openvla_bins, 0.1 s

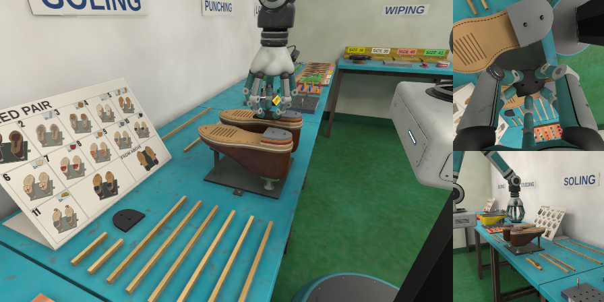R 106 -106 621, 1 87 49, -13 48 -87, 44, tips 0 -28 145, 31 -11 146, 18 26 146, -17 25 146, -30 -11 147. Base. Camera 1209, -1 -88 -48

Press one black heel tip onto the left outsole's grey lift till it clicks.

141 123 138 128 125 126 47 128 128 128 128 128 128 128 128 128 128 128 128 128 128 128 128 128 128
